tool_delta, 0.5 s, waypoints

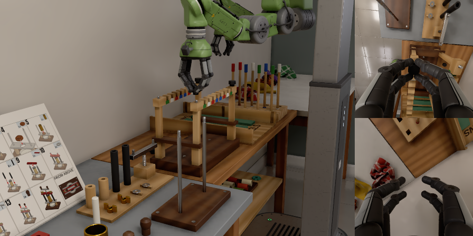R 234 264 2264, -3 100 -2, -90 -3 -44, 33, tips 18 -25 146, 18 25 147, -18 24 146, -18 -25 147. L 52 254 1284, -1 100 0, -90 -1 44, 1, tips 19 9 146, 18 -8 147, -18 -8 146, -18 8 146. Base. Camera 1301, 0 26 96, 100 2 0

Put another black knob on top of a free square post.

R500500500500500500499t500499500i500500500m500499501r500501500 L500500506500500500499t500499500i500500499m500500499r500500499 B500500500
